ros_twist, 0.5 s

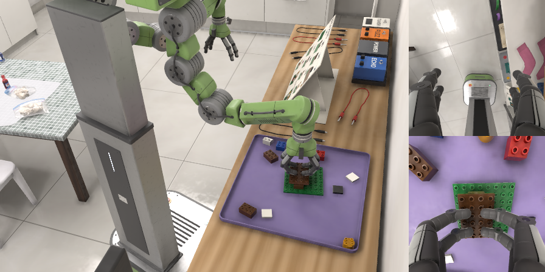R 139 -585 46, 0 0 -100, 45 -89 0, 14, tips 19 -16 130, 18 14 130, -18 14 130, -18 -14 130. L 580 51 107, 0 0 -100, 0 -100 0, 126, tips 18 74 147, 18 -74 147, -18 -74 147, -18 74 147. Base. Camera -808 -1023 1068, 58 51 -64, 61 -79 -9

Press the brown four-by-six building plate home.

right_twist: {linear: {x: -0.001, y: 0.003, z: -0.032}, angular: {x: 0.00, y: 0.00, z: 0.00}}
right_gripper: {position: 0.014}
right_thumb: {thumb_x: 0.000, thumb_y: 0.002, thumb_z: 0.001}
right_index: {index_x: 0.000, index_y: 0.009, index_z: 0.003}
right_middle: {middle_x: 0.000, middle_y: 0.009, middle_z: 0.003}
right_ring: {ring_x: 0.000, ring_y: -0.009, ring_z: 0.004}
left_twist: {linear: {x: 0.000, y: 0.001, z: 0.000}, angular: {x: 0.00, y: 0.00, z: 0.00}}
left_gripper: {position: 0.126}
left_thumb: {thumb_x: 0.000, thumb_y: 0.000, thumb_z: 0.000}
left_index: {index_x: 0.000, index_y: 0.000, index_z: 0.000}
left_middle: {middle_x: 0.000, middle_y: 0.000, middle_z: 0.000}
left_ring: {ring_x: 0.000, ring_y: 0.000, ring_z: 0.000}
cmd_vel: {linear: {x: 0.000, y: 0.000}, angular: {z: 0.000}}
